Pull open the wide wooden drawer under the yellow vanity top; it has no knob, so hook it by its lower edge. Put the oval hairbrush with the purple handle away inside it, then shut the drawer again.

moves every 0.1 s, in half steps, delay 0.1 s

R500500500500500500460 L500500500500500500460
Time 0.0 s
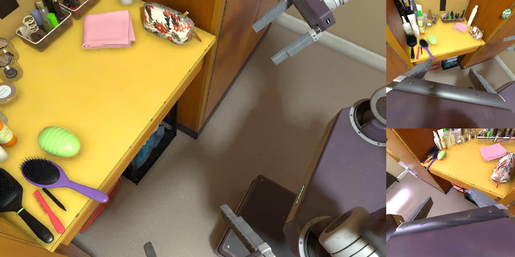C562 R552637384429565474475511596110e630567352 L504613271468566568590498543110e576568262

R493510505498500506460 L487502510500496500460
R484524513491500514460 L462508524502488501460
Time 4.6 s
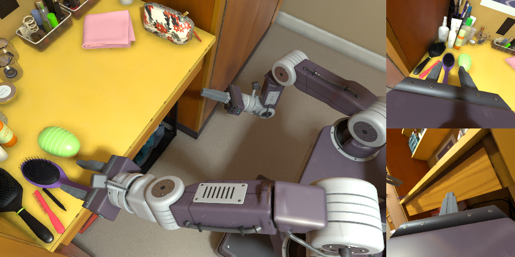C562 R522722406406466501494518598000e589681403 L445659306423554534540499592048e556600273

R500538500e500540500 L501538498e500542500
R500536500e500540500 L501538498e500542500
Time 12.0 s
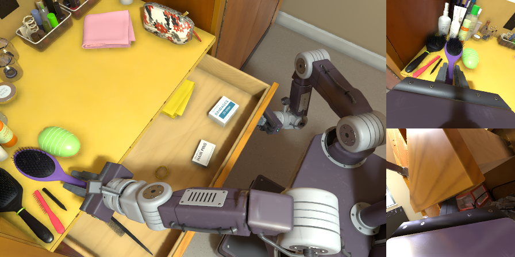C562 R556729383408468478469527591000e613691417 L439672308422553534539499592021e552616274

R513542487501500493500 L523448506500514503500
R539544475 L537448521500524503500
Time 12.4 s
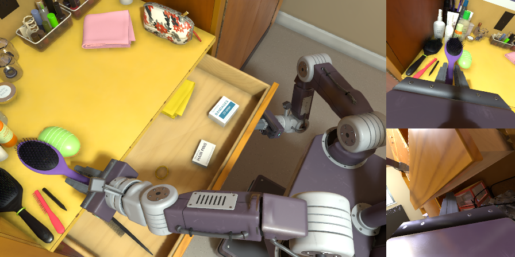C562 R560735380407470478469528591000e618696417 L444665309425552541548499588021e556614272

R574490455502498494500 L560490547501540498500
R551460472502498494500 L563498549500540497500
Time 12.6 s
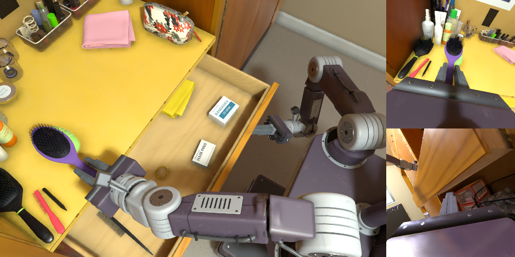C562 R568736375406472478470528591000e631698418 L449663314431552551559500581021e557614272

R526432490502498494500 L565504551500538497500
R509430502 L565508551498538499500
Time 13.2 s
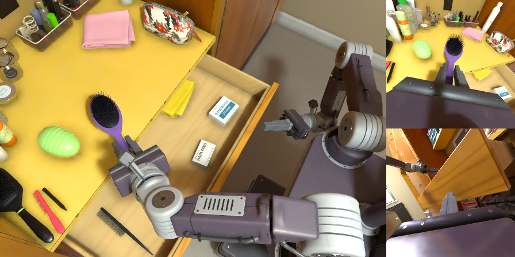C562 R575721373405477478471528592000e645682419 L469665330459555573587500549021e558614272

R500498500 L561520545496538499500
L562520544498538499500
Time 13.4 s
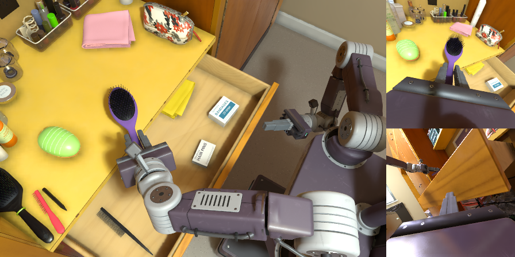C562 R575721373406476477471528591000e645682419 L477668337473556578595500532021e555615273

L564522542498540499500
L563524539498540499500
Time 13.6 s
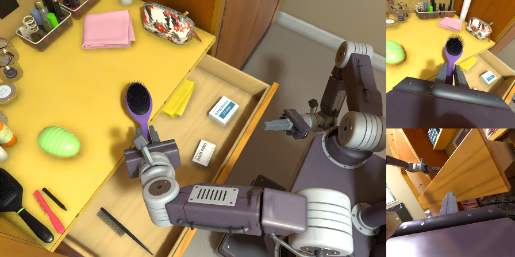C562 R575721373406476477471528591000e645682419 L482670341481557580597500522021e555615274

L562526535500538500500
L563530531500538500500
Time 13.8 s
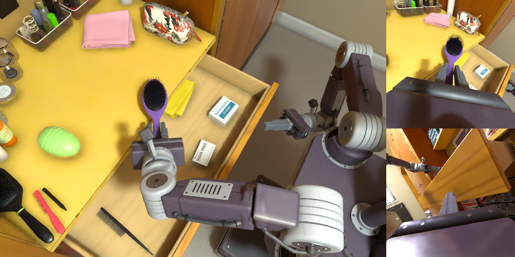C562 R575721373406476477471528591000e644682419 L488672345494558581600500508021e552616276

L562536528500538500500
L561550527501538498500
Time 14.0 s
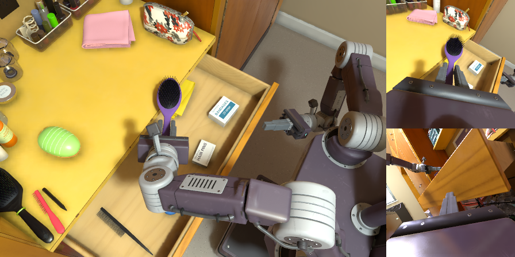C562 R575721373406476477471528591000e644682419 L495676349505558581600501494021e550618277

L553568523504534498500
L533588514503524500500
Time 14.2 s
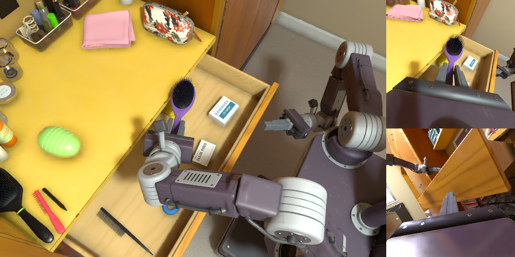C562 R575721373406476477471528591000e644682419 L502681352516558580598500480021e547620280

L512602507
L502606501500502500500
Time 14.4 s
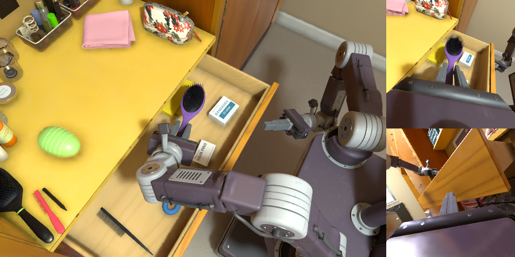C562 R575721373406476477471528591000e645682419 L506693354525557578595501469021e540625283

L501602498498500499500
L501586496
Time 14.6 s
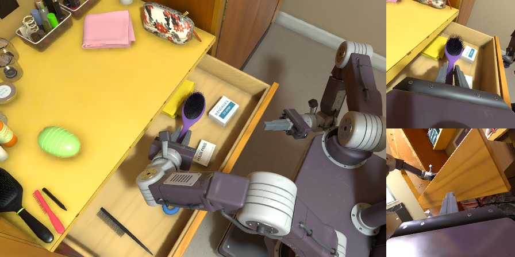C562 R575721373406476477471528591000e645682419 L506705354526557578595500469021e536630285

L501564496
L501544496
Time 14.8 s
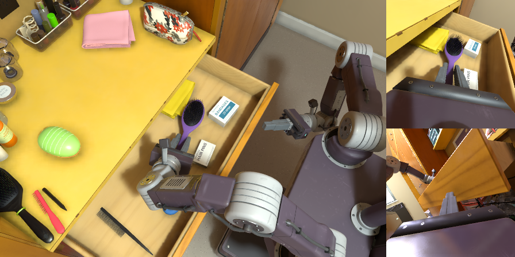C562 R575721373406476477471528591000e645682419 L506712354526557578595499468021e534632285

L503532497499500502500
L501516498
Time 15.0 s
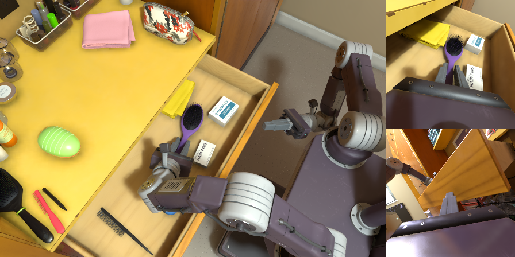C562 R575721373406476477471528591000e645682419 L506717354526557578595500469021e532634286

L501504498
hold
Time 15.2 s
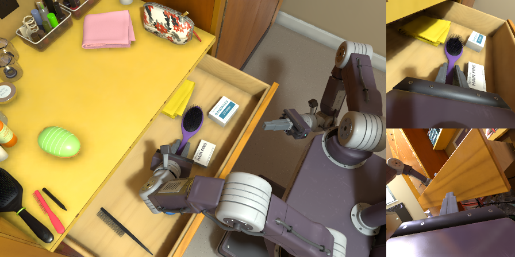C562 R575721373406476477471528591000e644682419 L506719354526558578595500469021e531635286

hold
L501500498500500500519
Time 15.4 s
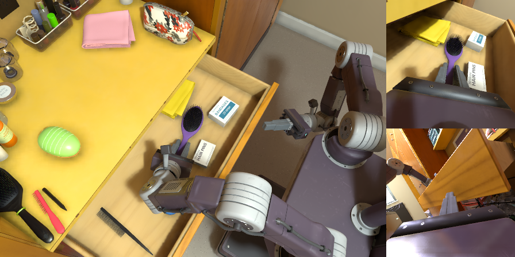C562 R575721373406476477471528591000e644682419 L506719354526558578595500469021e531635286

hold
hold
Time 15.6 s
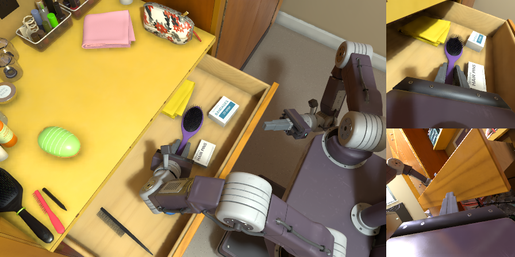C562 R575721373406476477471528591000e644682419 L506719354526558578595500468037e531635286

hold
L497484497
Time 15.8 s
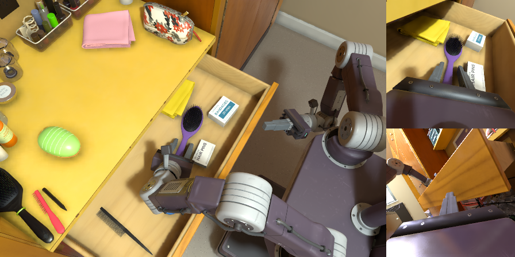C562 R575721373406476477471528591000e644682419 L506719354526558578595500468040e531635286

L497458495
L497428487501500498500
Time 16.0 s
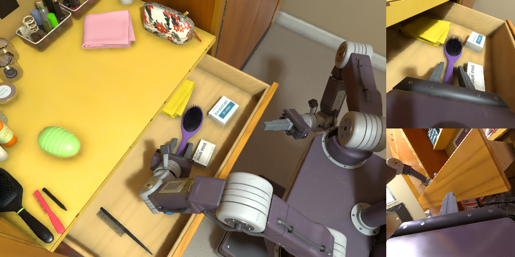C562 R575721373406476477471528591000e644682419 L506717354526558578595500469040e531635286

L501406477
L504396470501500498540
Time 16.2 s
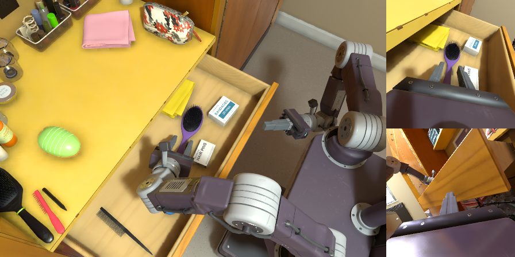C562 R575721373406476477471528591000e644682419 L505706351526557578595500469040e536629283

L509396464500500500540
L514412465500500500540
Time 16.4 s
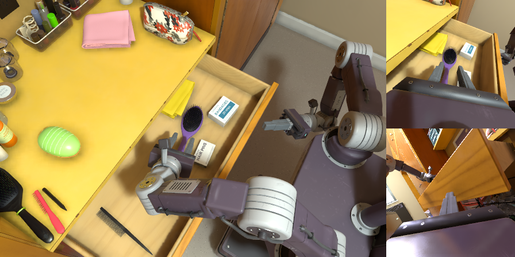C562 R575721373406476477471528591000e644682419 L506698349525557578595500469040e539626282

L513434469500502500540
L509460479500502500537
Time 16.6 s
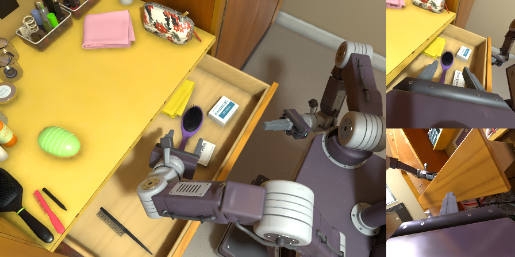C562 R575721373406476477471528591000e644682419 L508688344525558578595500469082e546620278

L505482491
hold
